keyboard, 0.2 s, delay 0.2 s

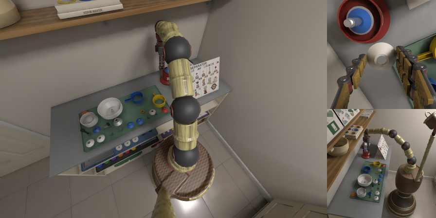R -15 601 818, 0 100 0, 8 0 -100, 56. Base. Camera 821, 0 85 53, 100 0 0

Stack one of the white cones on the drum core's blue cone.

> d19 r6 w17 q6 x6
